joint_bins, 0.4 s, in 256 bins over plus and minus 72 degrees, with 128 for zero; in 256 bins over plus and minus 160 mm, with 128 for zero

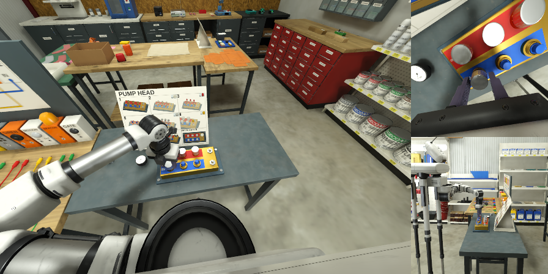R joints -88 97 91 137 86 84 146, 552 110 84, 0 0 -100, -26 -97 0, 41. Torso joints 668. Base. Head -7 50. Camera 247 -9 606, 64 -8 -76, -12 -99 0

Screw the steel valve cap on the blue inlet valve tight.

128 129 128 128 127 127 81 103 127 128 128 128 128 128
